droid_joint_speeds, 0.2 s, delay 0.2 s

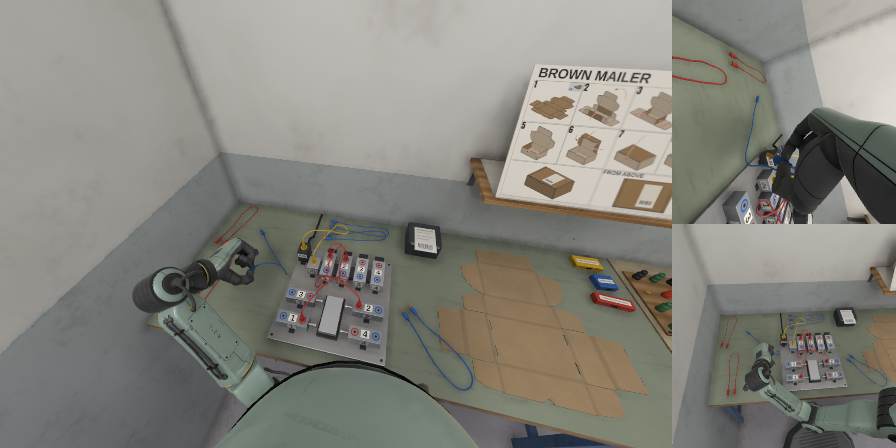R joints -59 18 121 -57 -108 -2, 468 286 169, 26 -52 -81, 95 27 14, 0, tips 23 42 128, 25 66 131, 8 54 76, -13 52 68. Torso joints 634. Base. Head 7 46. Camera 110 9 755, 69 8 -72, 11 -99 0

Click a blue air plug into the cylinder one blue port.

[-0.11, -0.41, 0.42, -0.10, -0.04, -0.55, 1.00, 0.000, 0.000, 0.000, 0.000, 0.000, 0.000, 0.000, 0.000, 0.000, 0.000, 0.000, 0.000, 0.000, 0.000, 0.000, 0.00, 0.00, 0.00]
